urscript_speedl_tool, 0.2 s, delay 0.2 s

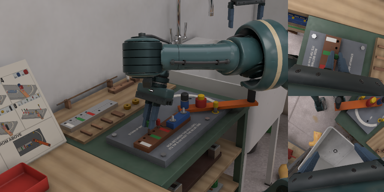R 375 317 1302, 0 100 0, -97 0 -26, 110. L -11 527 919, -24 92 -32, -80 0 61, 12. Base. Camera 581, -2 42 91, 100 5 0

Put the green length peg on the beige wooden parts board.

speedl(in_tool([0.000, 0.000, 0.000, 0.00, 0.00, 0.00]), a=5) # right
rq_move(0) # right
speedl(in_tool([0.004, 0.000, -0.005, 0.00, 0.00, 0.00]), a=5) # left
rq_move(254) # left
set_base([0.000, 0.000, 0.00])
